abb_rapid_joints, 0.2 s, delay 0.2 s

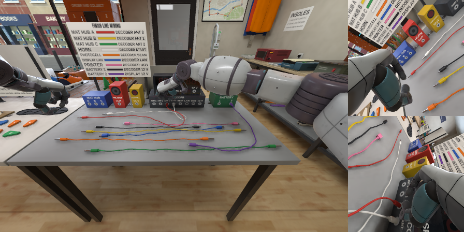R joints 131 26 -91 77 93 -44 -38, 950 47 82, 47 -3 -88, 15 99 5, 7, tips 25 39 134, 26 77 136, 8 55 93. L joints 148 83 -98 117 63 -73 33, 700 497 149, 10 26 -96, -100 1 -10, 5, tips 24 -40 133, 26 -77 135, 9 -54 93. Torso joints 278. Base. Head 0 33. Camera 267 0 397, 84 0 -55, 0 -100 0
T_ROB_R: MoveAbsJ [130.8,25.8,-91.5,77.4,92.8,-44.0,-38.1], vmax, fine, tool0;
T_ROB_R: g_MoveTo 6.5;
T_ROB_R: Set_thumb [24.6,39.2,133.8];
T_ROB_R: Set_index [26.2,77.4,135.7];
T_ROB_R: Set_middle [8.1,54.7,92.9];
T_ROB_L: MoveAbsJ [148.4,82.6,-98.0,117.5,63.2,-73.4,32.6], vmax, fine, tool0;
T_ROB_L: g_MoveTo 5.3;
T_ROB_L: Set_thumb [24.2,-39.9,133.0];
T_ROB_L: Set_index [26.3,-77.1,135.3];
T_ROB_L: Set_middle [8.9,-53.9,93.2];
Set_torso [277.8];
Set_base [0.0,0.0,0.0];
Set_head [0.0,33.1];

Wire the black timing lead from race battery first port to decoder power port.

T_ROB_R: MoveAbsJ [131.4,27.3,-91.7,80.6,89.4,-41.7,-35.6], vmax, fine, tool0;
T_ROB_R: Set_thumb [24.4,38.9,132.8];
T_ROB_R: Set_index [26.2,77.1,135.6];
T_ROB_R: Set_middle [8.0,54.7,93.1];
T_ROB_L: MoveAbsJ [148.4,82.6,-98.0,117.5,63.2,-73.5,32.6], vmax, fine, tool0;
T_ROB_L: g_MoveTo 5.7;
T_ROB_L: Set_thumb [24.2,-39.3,133.2];
T_ROB_L: Set_index [26.5,-76.8,135.6];
T_ROB_L: Set_middle [8.9,-54.0,93.3];
Set_base [0.1,0.0,0.0];
